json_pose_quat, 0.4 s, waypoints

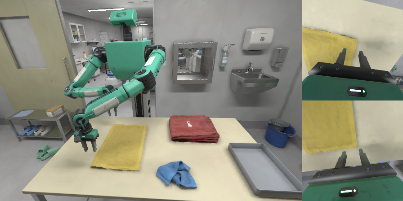R 320 -73 125, 0 1 -100, 22 -98 -1, 41. L 687 4 125, 1 0 -100, 21 -98 0, 41. Base. Camera 1143 513 679, -87 -27 -42, -28 96 -4
{"right": {"position": [0.320, -0.073, 0.125], "rotation": [0.007, -0.994, -0.109, 0.001], "gripper": 0.041}, "left": {"position": [0.687, 0.004, 0.125], "rotation": [0.000, 0.995, 0.104, 0.003], "gripper": 0.041}, "base": [0.000, 0.000, 0.000]}

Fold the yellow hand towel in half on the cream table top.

{"right": {"position": [0.316, -0.081, 0.052], "rotation": [0.032, -0.994, -0.104, 0.001]}, "left": {"position": [0.685, -0.005, 0.052], "rotation": [-0.024, 0.994, 0.108, 0.000]}}
